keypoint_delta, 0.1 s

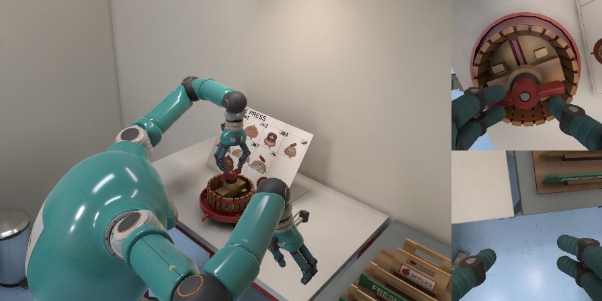R 192 704 679, 31 95 1, 65 -20 -73, 59, tips 0 -39 145, 12 37 146, -12 38 146. L 46 688 1127, 0 100 1, 92 0 39, 41, tips 0 30 146, 12 -29 147, -12 -29 147. Base. Camera 882, 2 49 87, 100 -4 0

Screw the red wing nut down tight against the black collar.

R500500500497501504503499497t500500500i500500500m500501500 L500500501483500528516500472t500501500i500500500m500501500 B500500500
